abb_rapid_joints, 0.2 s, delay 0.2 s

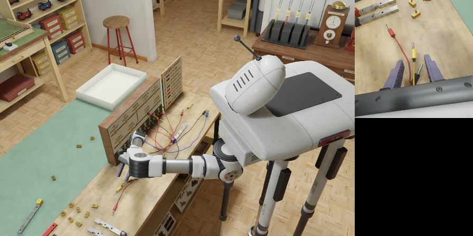R joints 12 100 116 100 111 100 -145, 645 -342 884, 59 38 -71, 54 -84 0, 44. Torso joints 676. Base. Camera 716 709 2157, -26 -71 -66, -93 37 -3
MoveAbsJ [12.5,99.6,115.6,99.7,110.6,99.8,-145.4], vmax, fine, tool0;
g_MoveTo 43.6;
Set_torso [675.7];
Set_base [0.0,0.0,0.0];

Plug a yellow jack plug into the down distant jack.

MoveAbsJ [11.6,97.3,117.7,97.4,111.9,98.4,-146.5], vmax, fine, tool0;
Set_base [0.1,-0.2,0.0];
